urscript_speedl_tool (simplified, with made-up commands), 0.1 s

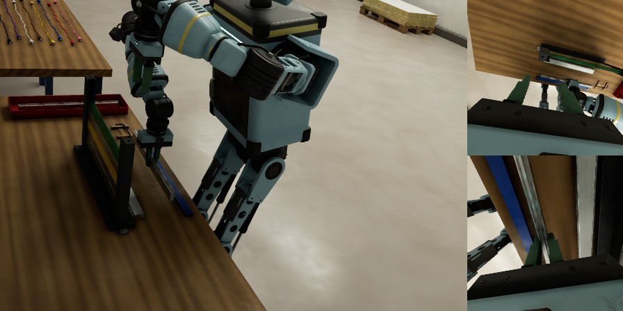R -113 876 1407, -1 100 0, -89 -1 -46, 14. L -146 487 1155, -1 100 0, -47 -1 88, 58. Base. Camera 946, 10 49 87, 98 -20 0

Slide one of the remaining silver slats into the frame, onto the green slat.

right: speedl(in_tool([-0.006, 0.053, -0.226, 0.00, 0.00, 0.00]), a=5)
right: rq_move(255)
left: speedl(in_tool([0.000, 0.000, 0.000, 0.00, 0.00, 0.00]), a=5)
left: rq_move(122)
set_base([0.000, 0.000, 0.00])
